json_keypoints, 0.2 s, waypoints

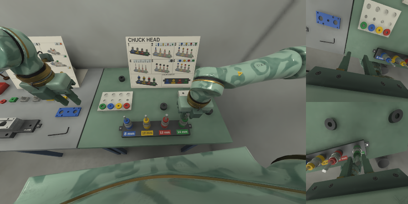R 296 -179 133, 0 -1 -100, -12 -99 1, 29. L 372 275 216, 0 0 -100, -6 -100 0, 37. Base. Camera 122 -9 542, 54 -7 -84, -12 -99 0
{"right": {"points": [295.3, -178.4, 253.3, 298.5, -155.2, 133.1, 292.9, -203.3, 133.4]}, "left": {"points": [372.6, 275.3, 336.3, 370.5, 246.5, 216.4, 374.2, 303.4, 216.2]}, "base": [0.0, 0.0, 0.000]}

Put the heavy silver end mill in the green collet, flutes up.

{"right": {"points": [294.9, -179.0, 254.0, 298.1, -155.6, 133.9, 292.5, -203.8, 134.1]}, "left": {"points": [372.6, 275.3, 336.5, 370.6, 246.5, 216.5, 374.2, 303.4, 216.4]}}
